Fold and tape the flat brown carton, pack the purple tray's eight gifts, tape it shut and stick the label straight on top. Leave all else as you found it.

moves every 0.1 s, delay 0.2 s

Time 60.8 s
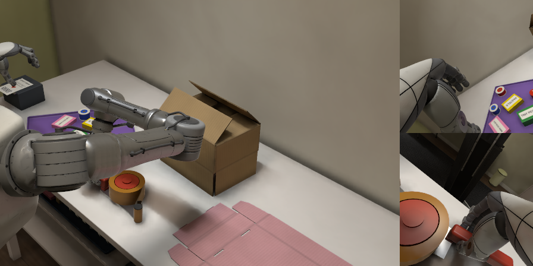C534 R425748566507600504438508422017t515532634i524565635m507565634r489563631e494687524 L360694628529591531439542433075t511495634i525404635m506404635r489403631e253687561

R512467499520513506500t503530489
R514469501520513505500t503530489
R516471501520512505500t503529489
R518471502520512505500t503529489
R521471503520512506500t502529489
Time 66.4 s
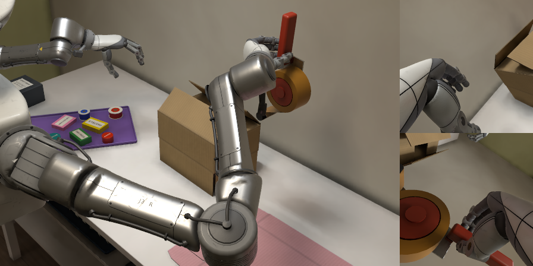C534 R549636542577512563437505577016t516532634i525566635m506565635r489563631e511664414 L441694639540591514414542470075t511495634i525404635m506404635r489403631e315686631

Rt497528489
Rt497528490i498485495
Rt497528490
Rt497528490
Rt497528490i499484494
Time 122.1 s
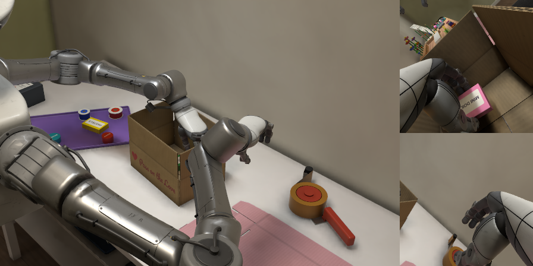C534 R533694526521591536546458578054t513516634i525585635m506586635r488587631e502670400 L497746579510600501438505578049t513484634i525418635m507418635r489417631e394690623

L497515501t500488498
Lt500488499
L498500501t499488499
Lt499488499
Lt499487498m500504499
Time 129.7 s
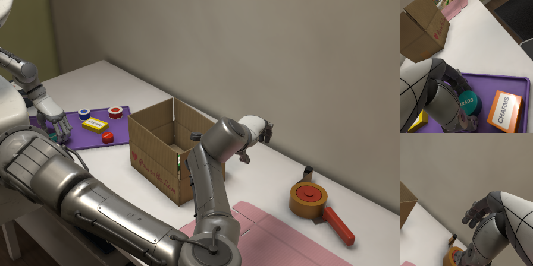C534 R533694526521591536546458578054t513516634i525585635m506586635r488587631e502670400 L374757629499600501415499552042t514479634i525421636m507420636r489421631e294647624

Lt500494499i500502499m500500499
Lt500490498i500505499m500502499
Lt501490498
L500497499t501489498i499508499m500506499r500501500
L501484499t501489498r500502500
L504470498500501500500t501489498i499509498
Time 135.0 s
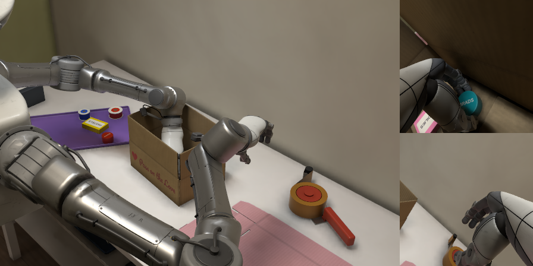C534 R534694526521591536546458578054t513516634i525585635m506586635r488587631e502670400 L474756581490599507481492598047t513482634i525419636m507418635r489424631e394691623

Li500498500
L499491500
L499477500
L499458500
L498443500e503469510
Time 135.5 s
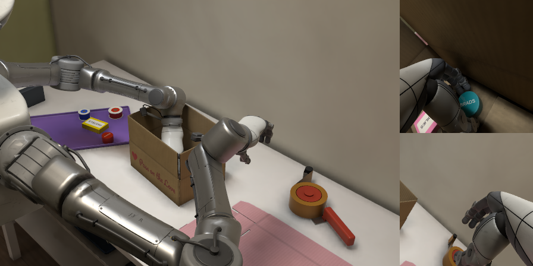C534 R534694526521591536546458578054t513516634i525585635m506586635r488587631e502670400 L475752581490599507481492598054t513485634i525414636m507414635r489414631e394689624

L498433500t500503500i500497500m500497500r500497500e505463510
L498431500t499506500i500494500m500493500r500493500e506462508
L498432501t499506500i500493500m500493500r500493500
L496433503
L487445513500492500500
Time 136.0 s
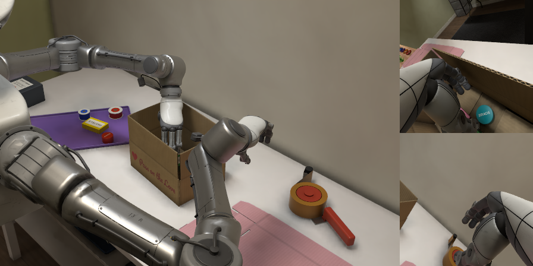C534 R533694526521591536546458578054t513516634i525585635m506586635r488587631e502670400 L474722581490599507481491598062t512488634i525410636m507410635r489409631e395671629

L472465528501478499500
L459484541501468499500
L452494548501464498500e420488524
L451498549500463498500
L452500548501463499500
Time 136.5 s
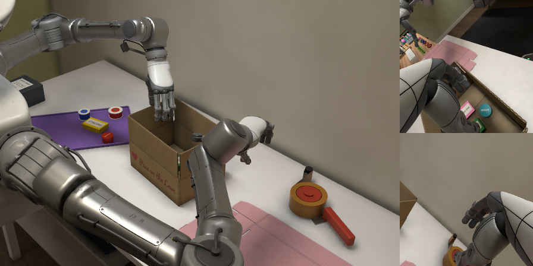C534 R533694526521591536546458578054t513516634i525585635m506586635r488587631e502670400 L460703596490599505444491583068t512491634i525407636m507407635r489407631e370661639

L453500547501464499500
L453500548501464498500
L452500548501464498500
L452500548502464499500
L453501547502464499500
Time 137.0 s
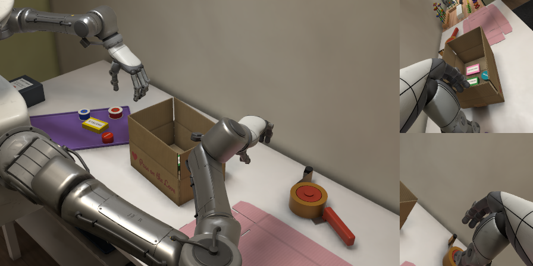C534 R533694526521591536546458578054t513516634i525585635m506586635r488587631e502670400 L435703622492600500405493529068t512491634i525407636m507407635r489407631e328653639

L455503545502464498500
L459510541501463498500
L464521535501463498500
L471536528502464499500
L479550521502464499500
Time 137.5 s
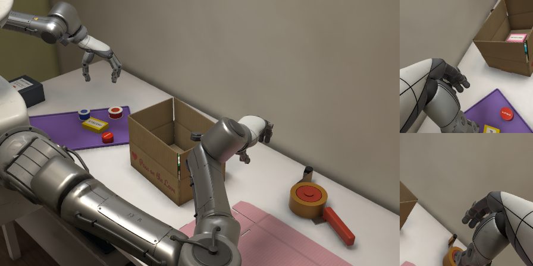C534 R533694526521591536546458578054t513516634i525585635m506586635r488587631e502670400 L415706643496600498405496470068t512491634i525407636m507407635r489407631e303642629

L484560516502463499500
L486564514502463498500e510553509
L489551509502471498500e510544506
L495527503502485499500e507528503
L499507499
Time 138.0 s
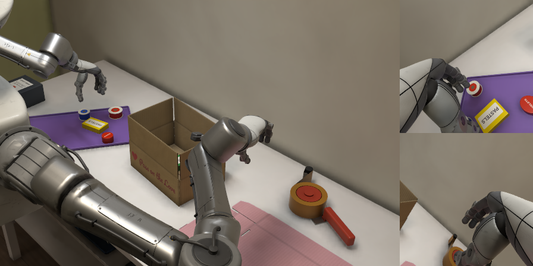C534 R533694526521591536546458578054t513516634i525585635m506586635r488587631e502670400 L405733654500600499443499418068t512491634i525407636m507407635r489407631e304660630

hold
hold
hold
hold
L500500499
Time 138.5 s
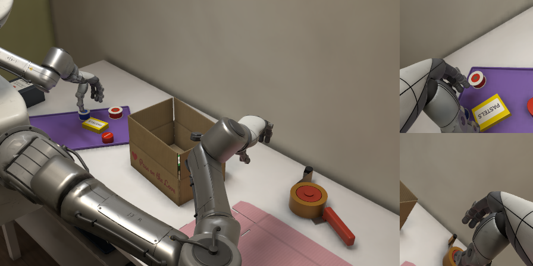C534 R533694526521591536546458578054t513516634i525585635m506586635r488587631e502670400 L404737654500600500449500414068t512491634i525407636m507407635r489407631e304663630

hold
hold
hold
L504517497
L508534494
L507538494
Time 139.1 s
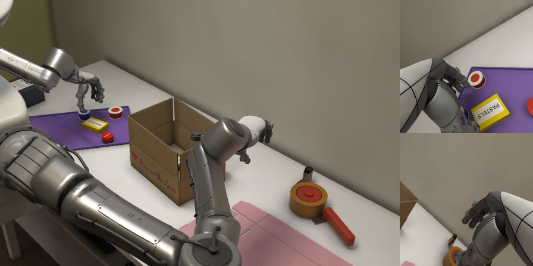C534 R533694526521591536546458578054t513516634i525585635m506586635r488587631e502670400 L405737654500600500449501414068t512491634i525407636m507407635r489407631e305665631

L504531497
L501526498500501500500
L500521498t500497500i500501500m500502500r500502500
L499512499500500500500t501493500i500504500m500505500r500505500
L499504499t502490500i500508500m500509500r500508500
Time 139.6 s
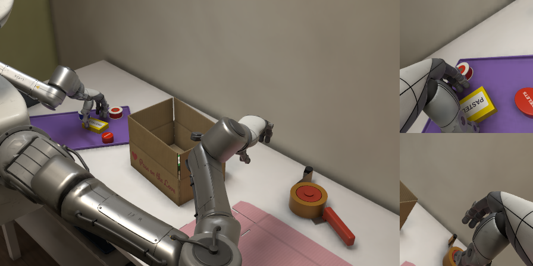C534 R533694526521591536546458578054t513516634i525585635m506586635r488587631e502670400 L408756652500600500448500414067t512490634i525407636m507407635r489407631e308679630

Lt502489500i500510500m500510500r500510500
Lt502490500i500511500m500511500r500511500
Lt500502500i500505500m499500500r500505500
Lt500498499i499501499m500500499r499500500
Lt501492499i499502499m500501499r500501500
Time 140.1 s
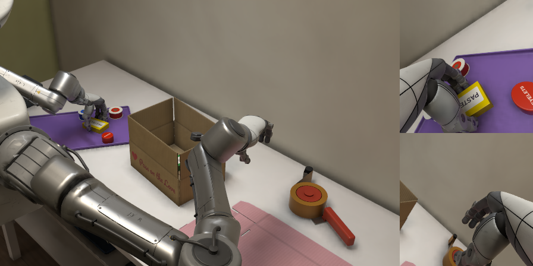C534 R533694526521591536546458578054t513516634i525585635m506586635r488587631e502670400 L408757652500600500448500414049t513483634i525417636m507417636r489418632e308680630

Lt501485498i499503499m500503499r500501500
Lt501488499r500501500
L499497500t501488498i500506499m500504499
L500485499t501489498
L502470497500501500500t500489498e501479505
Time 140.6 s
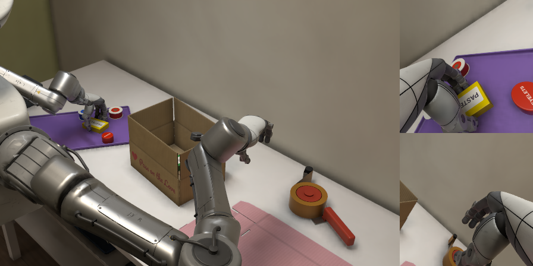C534 R533694526521591536546458578054t513516634i525585635m506586635r488587631e502670400 L408757652500600500448500414049t513481634i524416635m506417635r489417632e308680630

L510458491500509500500t500488499e501472506
L519451483500518499500t500488499e504470506
L526447477500524499500t500488499e508469507
L530445474500527499500t500488499
L531445473500528499500t500488498
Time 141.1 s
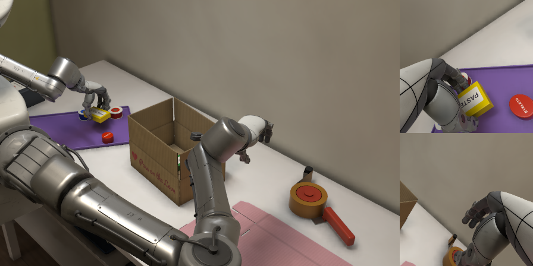C534 R533694526521591536546458578054t513516634i525585635m506586635r488587631e502670400 L415736646501600500431500427048t513481634i525417635m507417635r488417632e309666633

L531446473500527499500t500488498
L532449472499527499500t500488498
L534454470499528499500t500488498r500502499
L538465467499528498500t500488498
L543476464500527498500t500488499i500506500
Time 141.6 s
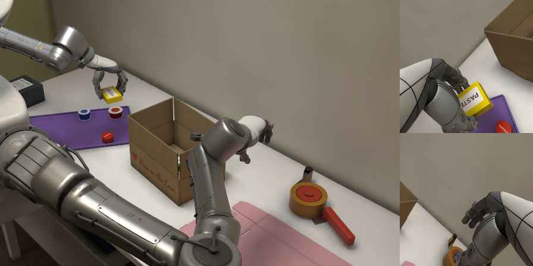C534 R533694526521591536546458578054t513516634i525585635m506586635r488587631e502670400 L432710632501600500405501469048t513481634i525417635m507417635r488417632e318654636

L547487461500527499500t500488499r501501500
Re501501502 L550494458500527499500t500488498e559511510
L550498456499527499500t500488498r500501500
L550498456499527498500t500488498
L550499456500527498500t500488498
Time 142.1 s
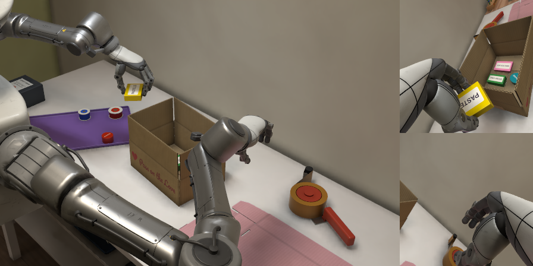C534 R533694526521591536546458578054t513516634i525585635m506586635r488587631e502670400 L454703613502600499401503513048t513481634i525417636m507417635r489417631e345658642

L550499457500527498500t500488498
L550499457500527498500t500488498
L548501458500527498500t500488498
L542508463500525498500t500489498
L534518470500522499500t500488498
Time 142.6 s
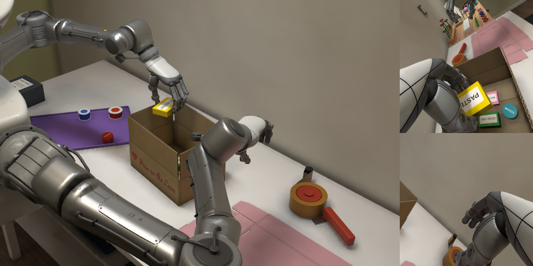C534 R533694526521591536546458578054t513516634i525585635m506586635r488587631e502670400 L481703590503600497420504559048t513481634i525417636m507417635r489417631e381663636

L522533480500514499500t500488498e533518482
L512546488t500488498
L504558496t500488498
L499564499t500488498
L498565501t500489498
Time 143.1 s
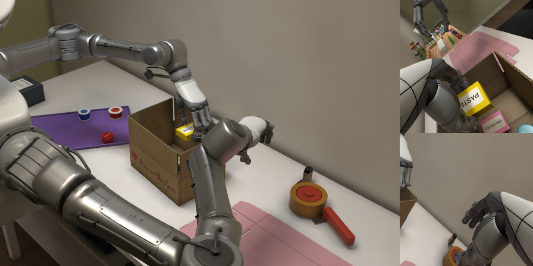C534 R533694526521591536546458578054t513516634i525585635m506586635r488587631e502670400 L495723578502600496438505579048t513481634i525417636m507417635r489417631e396674628

L498561501t500489498
L498547500t500488498e500524491
L497529500t500488498
L498513501t500488498
Lt500488498
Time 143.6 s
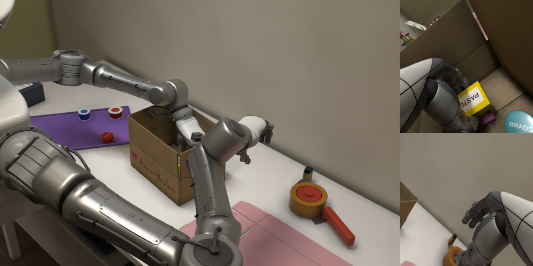C534 R534694526521591536546458578054t513516634i525585635m506586635r488587631e502670400 L495750578503600496438505578048t513481634i525417636m507417635r489417631e396688623

Lt500488498
Lt500488498
Lt500488498
Lt500489498
L498498501t500489498
L497497501t500488498
Lt500488499
Lt500488499
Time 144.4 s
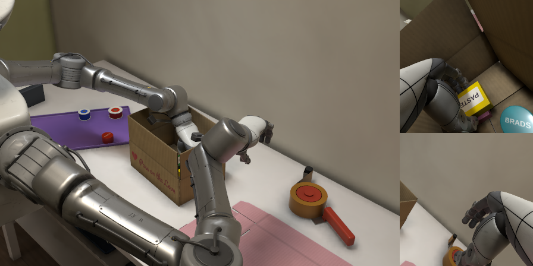C534 R534694526521591536546458578054t513516634i525585635m506586635r488587631e502670400 L494751578503600496438505578048t513481634i525417636m507417635r489417631e395689623

Lt500488499
Lt500488498
Lt500494499i500503500m500502500r500501500
Lt500500499i500501500m500501500r500501500
Lt500501500i500499500m500499500r500499500
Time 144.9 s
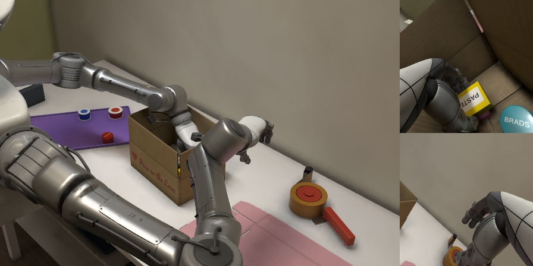C534 R534694526521591536546458578054t513516634i525585635m506586635r488587631e502670400 L494751578503600496438505578049t513481634i525417636m507417635r489417631e395689623

hold
Lt500500501i500498500m500498500r500498500
Lt500501500r500498500
Lt499504500i500495500m500495500r500495500
Lm500496500
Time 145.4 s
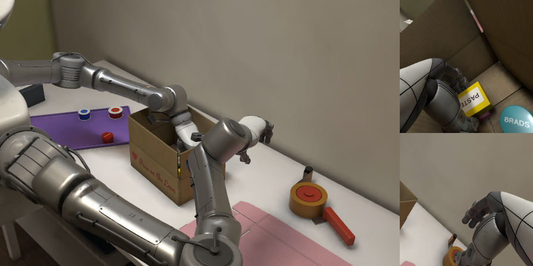C534 R534694526521591536546458578054t513516634i525585635m506586635r488587631e502670400 L494751578503600496438505578053t513484634i525414636m507415635r489415631e395689623

Li500497500
hold
L499492500
L499478500
L499460500
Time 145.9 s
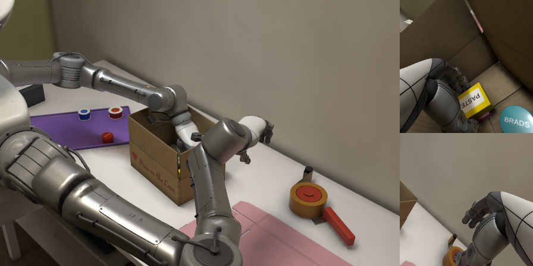C534 R534694526521591536546458578054t513516634i525585635m506586635r488587631e502670400 L494750578503600496438505578060t512487634i525411636m507411635r489411631e395688623

L498444500
L498435500t499503500i499497500m500497500r500496500
L498433500t499504500i499496500m500496500e503462508
L495438505r500496500
L490446512500499500500
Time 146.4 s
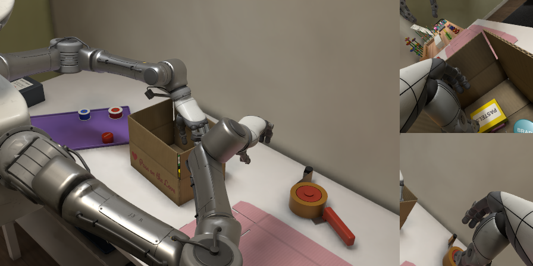C534 R533694526521591536546458578054t513516634i525585635m506586635r488587631e502670400 L494723578504600496438505578065t512489634i525408636m507409635r489408631e395674628

L482460523499497501500
L474475535500495501500
L466486545500493501500
L462493550500492501500e454490517
L460497553500492501500
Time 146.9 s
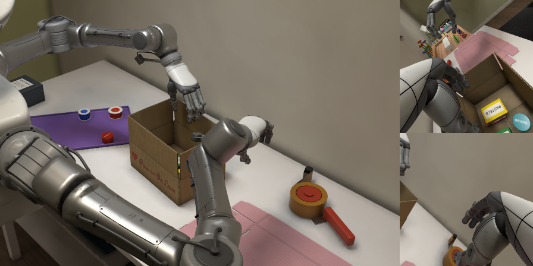C534 R533694526521591536546458578054t513516634i525585635m506586635r488587631e502670400 L482704595503600497431505573068t512491634i524407636m507407635r489406631e383663635

L460497553500492501500
L460498553500492501500
L460502553501493501500
L460508552501493501500e460495503
L461514551501492502500
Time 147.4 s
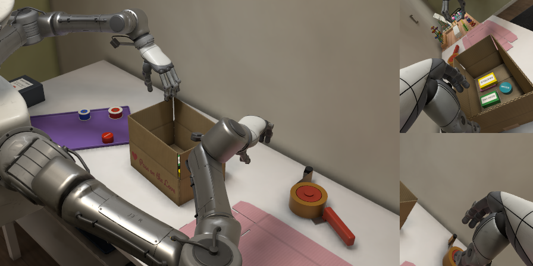C534 R533694526521591536546458578054t513516634i525585635m506586635r488587631e502670400 L462704623503600498422504562068t512491634i524407636m507407635r489406631e357660641

L463520549501492502500
L464526547501492501500
L465530547501492501500
L465531547501493501500
L464531547501493501500e482506497
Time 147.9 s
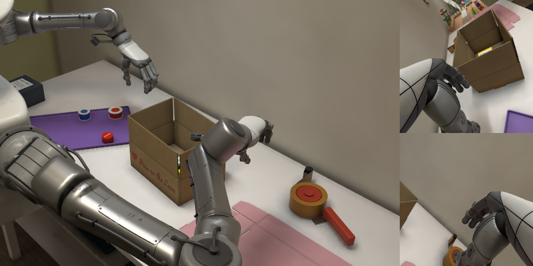C534 R533694526521591536546458578054t513516634i525585635m506586635r488587631e502670400 L445715647502600498414502551068t512491634i524407636m507407635r489406631e339661641

L464530546501492501500
L465529546501492501500
L465530546501492501500
L472523536501494501500
L486512517
